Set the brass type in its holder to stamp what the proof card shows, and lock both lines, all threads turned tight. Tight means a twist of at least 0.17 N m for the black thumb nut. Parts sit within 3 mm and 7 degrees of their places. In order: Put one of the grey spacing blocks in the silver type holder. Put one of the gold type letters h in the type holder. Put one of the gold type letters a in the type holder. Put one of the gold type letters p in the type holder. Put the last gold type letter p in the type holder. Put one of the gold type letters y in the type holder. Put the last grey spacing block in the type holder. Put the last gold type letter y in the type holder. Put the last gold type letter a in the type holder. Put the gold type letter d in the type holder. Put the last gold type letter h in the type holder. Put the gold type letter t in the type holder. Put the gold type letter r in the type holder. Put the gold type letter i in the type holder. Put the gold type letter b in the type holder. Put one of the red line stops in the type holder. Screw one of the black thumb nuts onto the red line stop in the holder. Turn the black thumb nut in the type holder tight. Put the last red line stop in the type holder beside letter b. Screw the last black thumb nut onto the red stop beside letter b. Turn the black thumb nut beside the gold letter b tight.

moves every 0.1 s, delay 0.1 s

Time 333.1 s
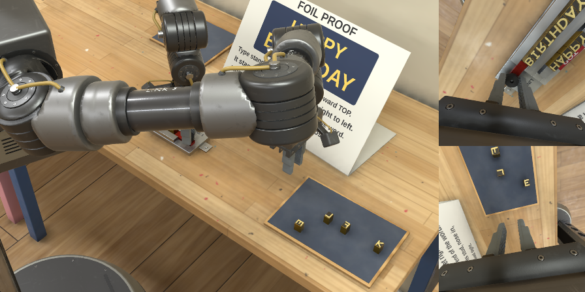C545 R539738473500600500437500422023e523646419 L485759516500600500526500597024e466668568

hold
L500500501500514500500
L500500501500537500500
L500500501500556500500
L500500501500564500500e500484494
L500500501500565500500
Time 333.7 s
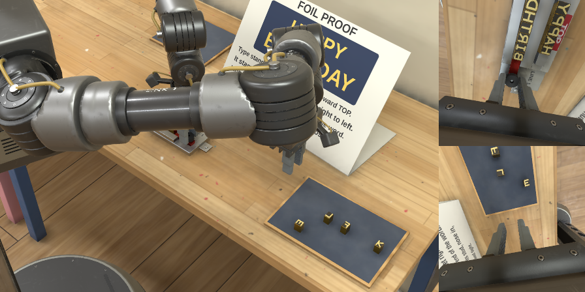C545 R539738473500600500437500422023e523646419 L485759516500600500571500570024e466666568

L500500501500565500500e500481493
L500500501500565500500
L500500501500564500500
L500500501500565500500
L500500501501565500500e500492494
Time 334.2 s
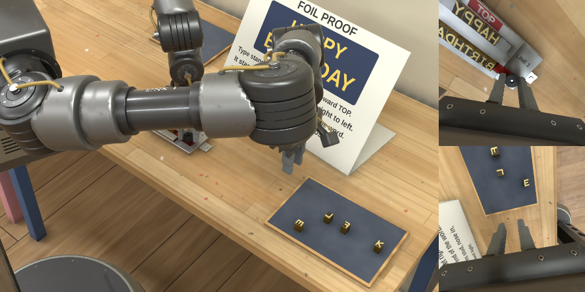C545 R539738473500600500437500422023e523646419 L485759516500600500594500467024e466657564

L500500501501565500500e500497497
L500500501500564500500e500499498
L500500501500564500500e500499499
L500500501500565500500e500498498
L500500501500565500500e500501500
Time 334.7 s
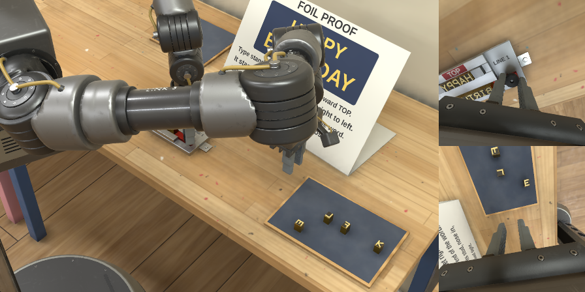C545 R539738473500600500437500422023e523646419 L485759516500600500513500401024e466655563

L500500501500565500500e500500498
L500500501500564500500e500501500
L500500501500565500500e500500500
L500500501500565500500e500501500
L500500500500565500500e500499499
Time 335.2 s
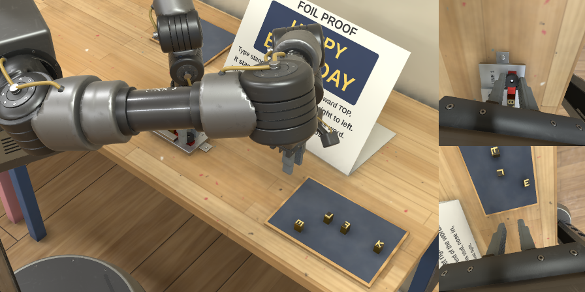C545 R539738473500600500437500422023e523646419 L485759516500600500417500444024e466655563

L500500500500565500500e500499499
L500500500500565500500e500500501
L500500500500565500500e500499499
L500500500500566500500
L500500501500552500500
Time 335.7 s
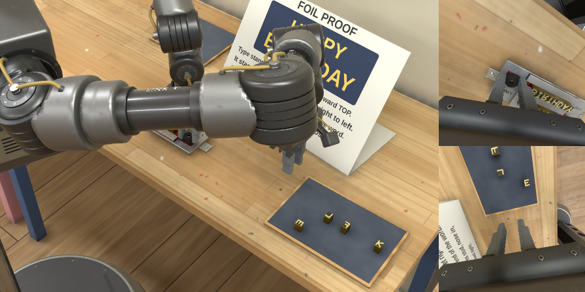C545 R539738473500600500437500422023e523646419 L485759516500600500413500549024e466655563

L500500501500528500500
L500500501500509500500
hold
hold
L500500501500500500510
L500500501500500500507
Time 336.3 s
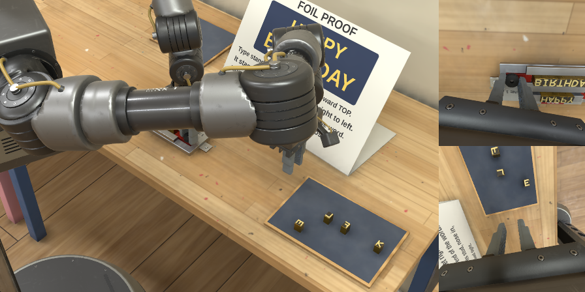C545 R539738473500600500437500422023e523646419 L485759516500600500436500577024e466652561

hold
hold
L499500500500496500500
L499500499500475500500
L499500499500452500500
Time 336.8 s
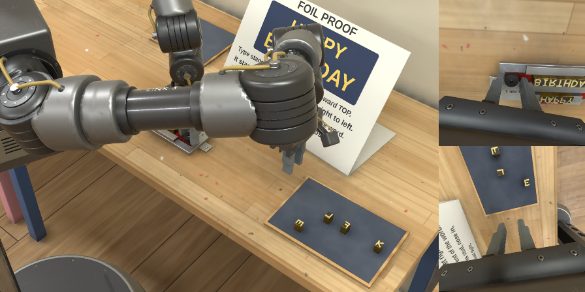C545 R539738473500600500437500422023e523646419 L485760516500600500433500574031e466652561

L500500500500438500500
L500500500500435500500
L500500500500434499500
L500500500500435499500
L500500500500435500500
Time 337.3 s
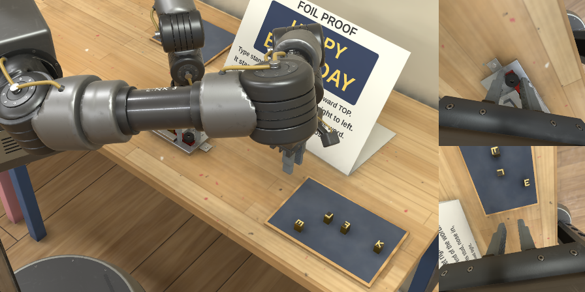C545 R539738473500600500437500422023e523646419 L485760516500600500402500480031e466660565

L500500500500435500500
L500500500500435500500e500508503
Re500500499 L499500500500436500500e500502500
Re500499500 L500499500500435500500e500498498
Re500499500 L499500499500435500500e500500499
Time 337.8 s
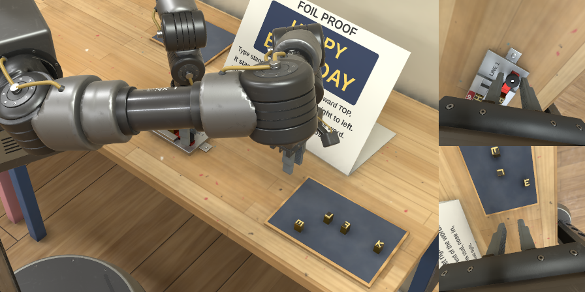C545 R539738473500600500437500422023e523646419 L485759516500600500474500403031e466665568

L500500500500435500500
L500500500500435500500e500501500
Re500500501 L500500501500434500500e500500499
Re500500499 L500500500500436500500e500496498
L499500499500435500500e501501500
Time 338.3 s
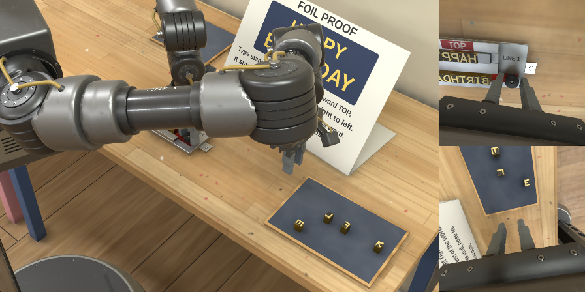C545 R539738473500600500437500422023e523646419 L485760516500600500575500434031e466666568

L500500500500435500500e500498499
L500500500500435500500e500502500
L500500501500435500500e500499500
L499500500500435500500e500501500
L500499500500434500500e501498500
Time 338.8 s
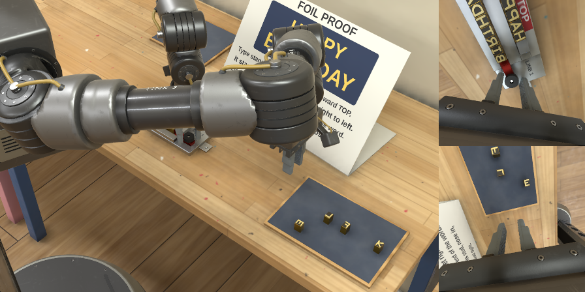C545 R539738473500600500437500422023e523646419 L485760516500600500592500538031e466666568

L500499499500436500500e500503500
L500500500500440500500
L499501500500460500500
L500500501500482500500
hold
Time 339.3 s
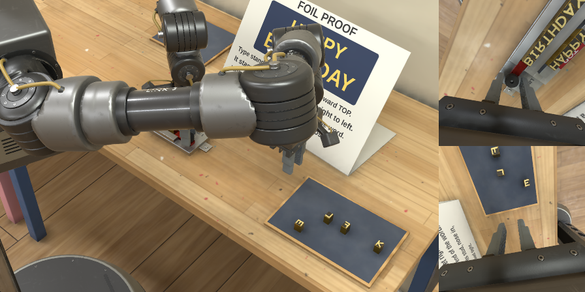C545 R539738473500600500437500422023e523646419 L485759516500600500527500596031e466668568

hold
hold
L500500500500500500469
hold
hold
hold
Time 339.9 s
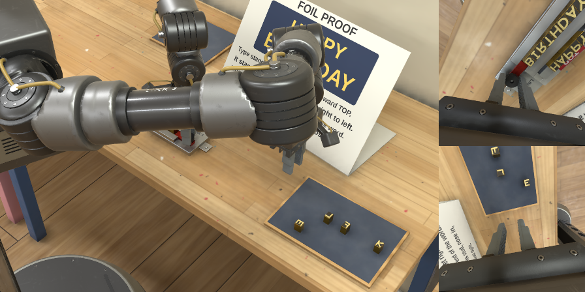C545 R539738473500600500437500422023e523646419 L485760516500600500526500597024e466669568

hold
hold
L500499501500513500500
L500500501500537500500e501488498
L500500501500556500500
L500500501500564500500
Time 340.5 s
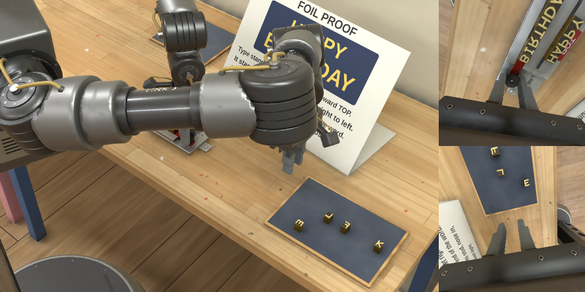C545 R539738473500600500437500422023e523646419 L485760516500600500554500584024e466667568

L500499501500566500500
L500500501500566500500e500481493
L500500501500565500500
L500500501500565500500
L500500501500565500500
